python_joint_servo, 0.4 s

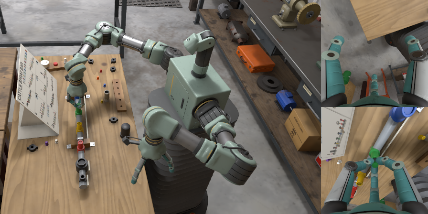R joints 100 45 -103 99 -115 100 33, 510 -253 994, 0 0 -100, -98 20 0, 6, tips 0 -10 146, 11 6 146, -9 5 146. L joints 143 59 -115 111 -103 126 -85, 380 327 1215, 0 0 -100, 0 -100 0, 142, tips 0 82 147, 71 -41 147, -71 -41 147. Torso joints 398. Base. Camera 709 892 2154, -36 -61 -70, -91 39 13
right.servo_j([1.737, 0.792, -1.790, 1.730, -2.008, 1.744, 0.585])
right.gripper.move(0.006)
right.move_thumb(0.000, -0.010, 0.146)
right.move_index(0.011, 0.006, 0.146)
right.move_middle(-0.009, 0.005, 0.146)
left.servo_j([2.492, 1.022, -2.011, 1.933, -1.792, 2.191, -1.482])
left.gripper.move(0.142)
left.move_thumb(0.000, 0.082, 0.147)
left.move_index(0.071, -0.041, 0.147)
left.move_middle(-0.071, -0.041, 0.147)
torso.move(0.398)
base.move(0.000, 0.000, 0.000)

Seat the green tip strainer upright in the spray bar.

right.servo_j([1.737, 0.791, -1.792, 1.726, -2.008, 1.745, 0.581])
right.gripper.move(0.019)
right.move_thumb(0.000, -0.018, 0.147)
right.move_index(0.017, 0.009, 0.146)
right.move_middle(-0.017, 0.010, 0.146)
